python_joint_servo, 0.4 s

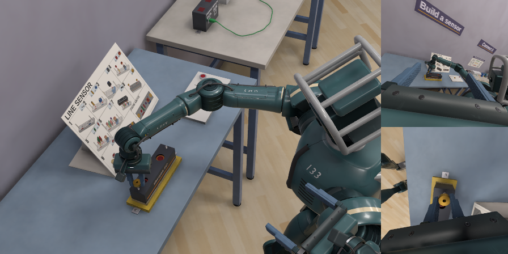R joints 90 19 -93 53 -88 88 -48, 610 -168 113, 0 -1 -100, 99 -15 0, 25. L joints 50 62 40 128 -57 85 31, 238 267 531, 59 -80 -7, -78 -59 20, 110. Torso joints 437. Base. Camera 441 828 1388, -1 -69 -72, -100 8 -6
right.servo_j([1.576, 0.339, -1.629, 0.922, -1.542, 1.537, -0.841])
right.gripper.move(0.025)
left.servo_j([0.869, 1.089, 0.701, 2.234, -0.987, 1.489, 0.536])
left.gripper.move(0.110)
torso.move(0.437)
base.move(0.000, 0.000, 0.000)

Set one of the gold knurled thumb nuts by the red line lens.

right.servo_j([1.562, 0.333, -1.633, 0.919, -1.547, 1.523, -0.838])
right.gripper.move(0.000)
